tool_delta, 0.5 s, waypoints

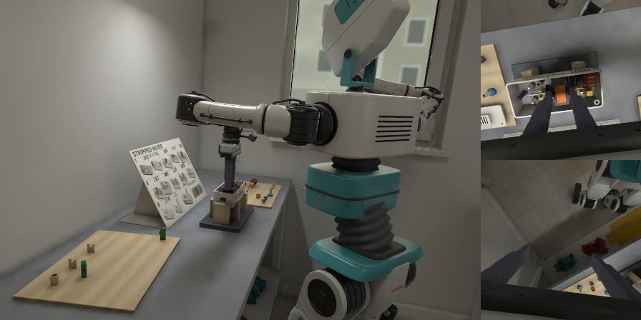R 457 178 1398, 0 100 0, -82 0 -58, 128. L -21 351 1245, 1 100 0, -24 0 -97, 35. Base. Camera 486, 1 20 98, 100 -6 0

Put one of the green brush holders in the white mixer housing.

L500500474 B500500500
